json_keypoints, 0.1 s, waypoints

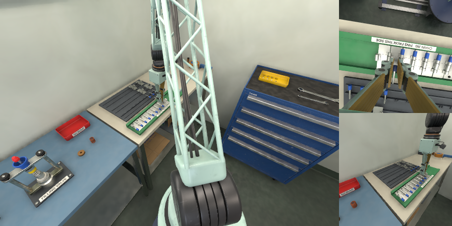R 559 -489 68, 2 0 -100, -3 100 0, 10. Camera 27 143 726, 42 -58 -70, -81 -58 0
{"arm": {"points": [556.5, -489.5, 188.2, 559.2, -504.4, 68.2, 558.4, -474.2, 68.2]}}

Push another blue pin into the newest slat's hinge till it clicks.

{"arm": {"points": [526.2, -497.5, 188.1, 527.1, -507.4, 68.1, 526.4, -487.4, 68.1]}}
